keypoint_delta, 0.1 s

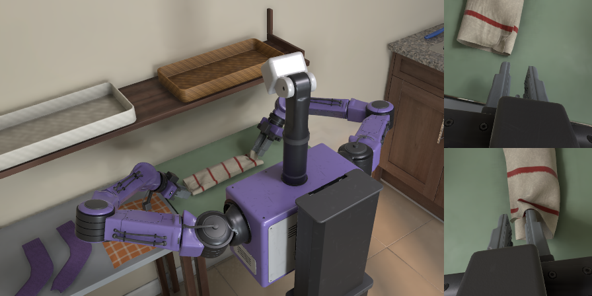R 73 1062 1410, -54 78 -32, -57 -6 82, 22. L -201 1077 1210, 52 74 43, 58 7 -81, 22. Base. Camera 1135, -4 59 80, 100 6 0

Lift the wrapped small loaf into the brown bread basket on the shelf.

R437479481519517515524520519 L515484437476511516461515502 B500500500
